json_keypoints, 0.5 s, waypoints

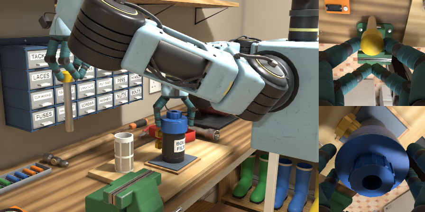R 431 -67 159, 0 0 -100, -75 -66 0, 86, tips 19 -51 131, 19 51 131, -19 51 131, -19 -51 131. L 467 304 350, 0 -1 -100, 5 -100 1, 22, tips 19 19 131, 19 -19 131, -19 -6 127, -19 6 127. Base. Camera -144 830 474, 56 -79 -24, -82 -58 1
{"right": {"points": [430.6, -66.9, 278.7, 470.5, -32.1, 158.8, 390.7, -101.5, 158.7], "thumb": [18.8, -51.0, 130.7], "index": [18.6, 50.9, 131.0], "middle": [-18.6, 50.8, 131.0], "ring": [-18.6, -50.8, 131.1]}, "left": {"points": [466.4, 304.3, 469.7, 467.6, 282.8, 349.8, 465.4, 324.4, 349.6], "thumb": [18.9, 19.1, 130.6], "index": [18.6, -18.8, 131.0], "middle": [-18.6, -6.3, 126.7], "ring": [-18.6, 5.9, 126.8]}, "base": [0.0, 0.0, 0.000]}

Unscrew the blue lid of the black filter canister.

{"right": {"points": [430.6, -66.5, 278.9, 474.0, -96.3, 158.9, 387.2, -36.9, 158.8], "thumb": [18.8, -50.8, 130.7], "index": [18.6, 50.6, 131.0], "middle": [-18.6, 51.3, 131.0], "ring": [-18.6, -50.7, 131.1]}, "left": {"points": [466.0, 304.1, 470.4, 467.0, 290.1, 350.5, 465.6, 316.9, 350.3], "thumb": [18.9, 5.8, 125.7], "index": [18.6, 2.2, 122.0], "middle": [-18.6, -0.5, 124.1], "ring": [-18.6, -0.2, 123.7]}, "base": [0.1, 0.1, 0.000]}
